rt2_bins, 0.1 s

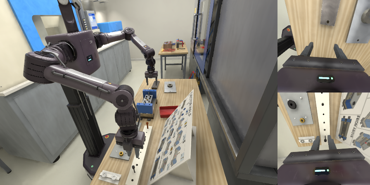R 502 -486 120, -1 0 -100, 100 -9 -1, 26. L 510 261 90, 0 0 -100, 100 -6 0, 72. Base. Camera 644 -829 624, -21 85 -49, 98 18 -10

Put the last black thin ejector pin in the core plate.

0 128 121 122 128 128 128 194 128 128 128 128 128 128 88 128 128 128
